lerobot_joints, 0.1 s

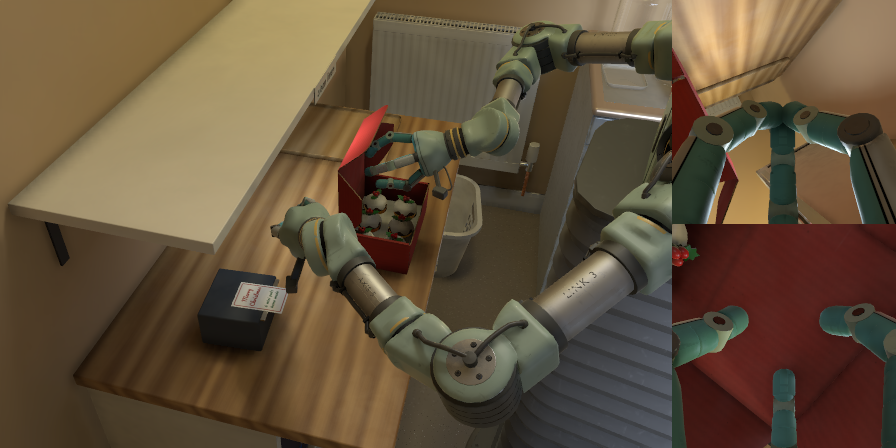R joints 72 25 -102 116 21 -82 115, 570 17 165, 84 37 -40, 37 17 91, 56, tips 0 -36 146, 31 18 146, -31 18 147. L joints 46 56 -51 96 96 -40 -101, 618 250 175, 63 -59 -50, 68 73 0, 0, tips 0 7 146, 6 -5 147, -7 -5 146. Torso joints 470. Base. Camera 151 979 886, 36 -68 -64, -88 -47 1
{"right_j1.pos": 71.9, "right_j2.pos": 25.0, "right_j3.pos": -102.3, "right_j4.pos": 116.2, "right_j5.pos": 21.1, "right_j6.pos": -81.7, "right_j7.pos": 114.7, "right_grip.pos": 39, "right_thumb_x.pos": 0.0, "right_thumb_y.pos": -35.9, "right_thumb_z.pos": 146.3, "right_index_x.pos": 30.9, "right_index_y.pos": 18.1, "right_index_z.pos": 146.2, "right_middle_x.pos": -31.1, "right_middle_y.pos": 18.0, "right_middle_z.pos": 147.1, "left_j1.pos": 45.8, "left_j2.pos": 56.5, "left_j3.pos": -50.7, "left_j4.pos": 96.5, "left_j5.pos": 95.7, "left_j6.pos": -40.3, "left_j7.pos": -100.7, "left_grip.pos": 0, "left_thumb_x.pos": 0.0, "left_thumb_y.pos": 6.6, "left_thumb_z.pos": 146.0, "left_index_x.pos": 5.7, "left_index_y.pos": -5.0, "left_index_z.pos": 147.0, "left_middle_x.pos": -7.2, "left_middle_y.pos": -5.2, "left_middle_z.pos": 146.1, "t1.pos": 469.5, "forward.pos": 0.0, "left.pos": 0.0, "turn_left.pos": 0.0}

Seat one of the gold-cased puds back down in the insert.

{"right_j1.pos": 69.3, "right_j2.pos": 26.4, "right_j3.pos": -102.3, "right_j4.pos": 123.6, "right_j5.pos": 21.7, "right_j6.pos": -89.9, "right_j7.pos": 117.1, "right_grip.pos": 39, "right_thumb_x.pos": 0.0, "right_thumb_y.pos": -35.9, "right_thumb_z.pos": 147.2, "right_index_x.pos": 31.2, "right_index_y.pos": 17.6, "right_index_z.pos": 146.2, "right_middle_x.pos": -31.3, "right_middle_y.pos": 18.2, "right_middle_z.pos": 146.3, "left_j1.pos": 45.8, "left_j2.pos": 56.4, "left_j3.pos": -50.6, "left_j4.pos": 96.4, "left_j5.pos": 95.8, "left_j6.pos": -40.4, "left_j7.pos": -100.7, "left_grip.pos": 0, "left_thumb_x.pos": 0.0, "left_thumb_y.pos": 3.7, "left_thumb_z.pos": 144.2, "left_index_x.pos": 0.7, "left_index_y.pos": -1.4, "left_index_z.pos": 144.7, "left_middle_x.pos": -2.4, "left_middle_y.pos": -4.1, "left_middle_z.pos": 144.0, "t1.pos": 469.4, "forward.pos": 0.1, "left.pos": -0.2, "turn_left.pos": 0.0}
